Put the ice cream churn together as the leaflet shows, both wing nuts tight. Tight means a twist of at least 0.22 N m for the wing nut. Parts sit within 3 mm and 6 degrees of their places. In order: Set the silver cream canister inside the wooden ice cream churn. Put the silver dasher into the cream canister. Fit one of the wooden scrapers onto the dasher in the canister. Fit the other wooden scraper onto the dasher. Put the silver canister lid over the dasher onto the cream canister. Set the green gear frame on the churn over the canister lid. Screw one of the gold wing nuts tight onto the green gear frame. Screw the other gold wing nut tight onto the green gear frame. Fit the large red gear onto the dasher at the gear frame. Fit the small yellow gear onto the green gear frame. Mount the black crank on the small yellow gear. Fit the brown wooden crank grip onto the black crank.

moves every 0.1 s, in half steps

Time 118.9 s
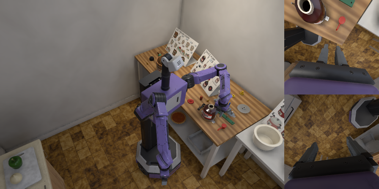C547 R521813374500600500500500600094e515727453 L638826497501600501570500429025e653780579

hold
hold
L500500500
hold
hold
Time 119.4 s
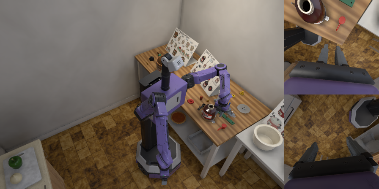C547 R520813374500600500500500600094e515727453 L638826497501600501570500429025e653780579

L536514526500492500525
L573528549500482500500
L603540569500476500500
L614544576500474500500
L614544578500472500500
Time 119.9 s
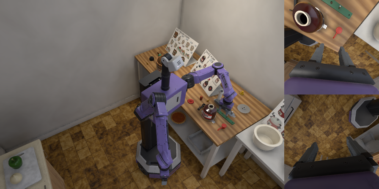C547 R521812374500600500500500600094e515727453 L652831506501600501578500437050e649785589

L614544578500472500500
L614542576500472500500
L614544576499474498500
L614544578499474498500
L614544578499472498500
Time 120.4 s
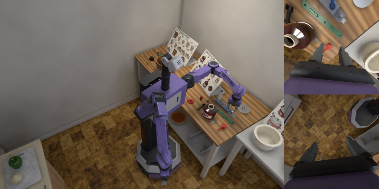C547 R520812374500600500500500600094e515727453 L675840522500600500588500453050e643790600

L616544577499472498500
L616544575500472500500
L616544575500474500500
L616542575501472497500
L616542575501472497500
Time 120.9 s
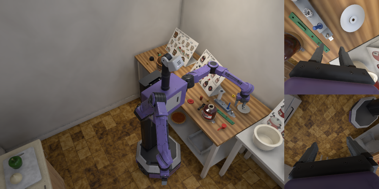C547 R521812374500600500500500600094e515727453 L699850539499600500596501472050e643791600

L616542577501472497500
L616542577499474498500
L609540573499474498500
L578528550499482496500
L542514526
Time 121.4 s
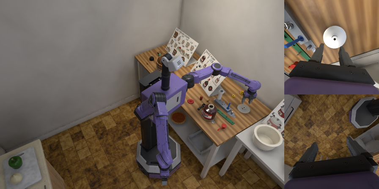C547 R521812374500600500500500600094e515727453 L721858554499600500599501490050e648790592

hold
hold
hold
hold
hold
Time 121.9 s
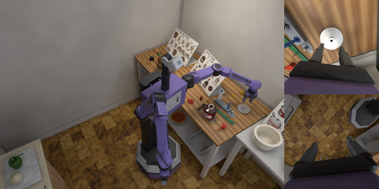C547 R520812374500600500500500600094e515727453 L723859555500600500600500491050e648790591

hold
L499540498
L499578498e508516480
Re499502503 L501606497e513524470
L503604497e513526468
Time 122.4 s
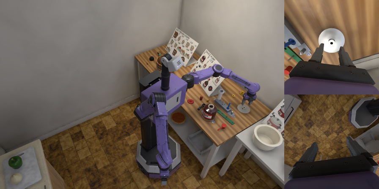C547 R520813374500600500500500600094e515728453 L723869555500600500600500491050e650791588

L501582497
L499554498
L498528501
hold
hold
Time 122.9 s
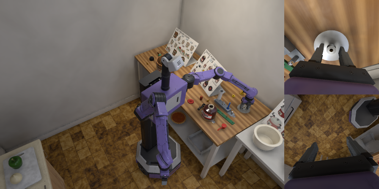C547 R520812374500600500500500600094e515727453 L723880555500600500600500491050e651794585

L500500500500500500460
L500500500500500500460
L500498500500500500460
L500498500500500500490
L500498500500500500490
L500498500500500500490
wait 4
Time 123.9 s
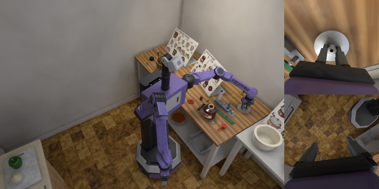C547 R521812374500600500500500600094e515727453 L723880555500600500600500491029e651794585

L500460500
L500418500
L500384500
L497374499
L497374499
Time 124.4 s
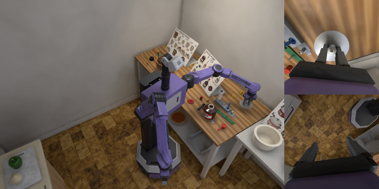C547 R520812374500600500500500600094e515727453 L723862555501600500600499491029e649791590

L499374498
L500376500
L500374500
L498374501
L498372501
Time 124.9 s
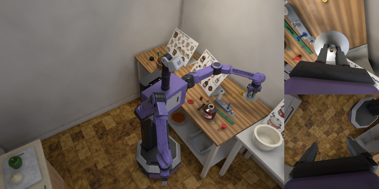C547 R521812374500600500500500600094e515728453 L723836555501600499600499491029e648787592

L497372499
L499374498
L497374497e511470471
L491378492
L465400470
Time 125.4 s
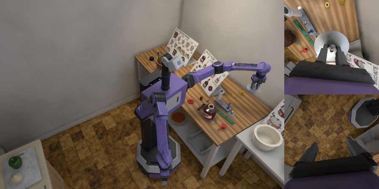C547 R521812374500600500500500600094e515727453 L723810554500600500600500491029e649781588

L437428445
L411460424
L398482414501500502500
L391496408
L389500406
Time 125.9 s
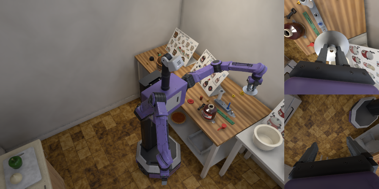C547 R521812374500600500500500600094e515727453 L704803538501600500600499491029e648780591

L389500406
L389500406
L388500405
L388500405
L388500405e511482469
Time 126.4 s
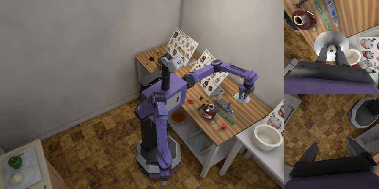C547 R521812374500600500500500600094e515727453 L682803518501600500600499492029e648778590

L389498406e513480462
L389500406
L389500406
L387500407
L387500407
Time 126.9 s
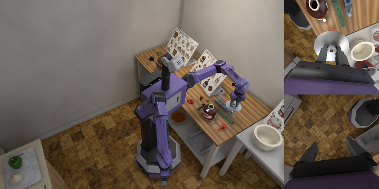C547 R521812374500600500500500600094e515727453 L660803499501600500600499492029e650772580

L389500406e508460422
L389500406e505462414
L389502406e499460408
L389502406e493460403
L389500406e485460399
